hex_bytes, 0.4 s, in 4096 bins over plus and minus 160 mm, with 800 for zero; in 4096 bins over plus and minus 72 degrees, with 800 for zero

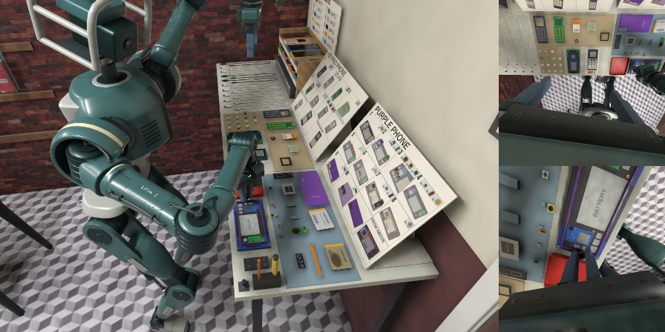R -24 731 706, 1 100 1, -79 1 -61, 13. L 3 375 1029, 0 100 0, -11 0 -99, 110. Base. Camera 776, -1 65 76, 100 2 0

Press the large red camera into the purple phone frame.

7BE8B782D7F87F7311E6A800800800800800800000800800800
